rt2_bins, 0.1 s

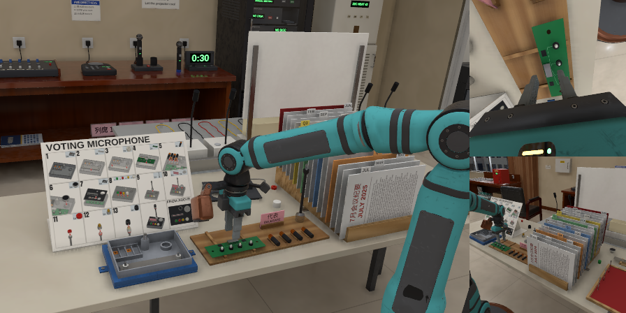R 359 371 59, 0 0 -100, -93 -36 0, 38. Base. Camera -783 507 737, 92 -10 -37, -9 -99 7

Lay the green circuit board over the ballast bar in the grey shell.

0 128 128 122 128 128 128 167 128 128 128
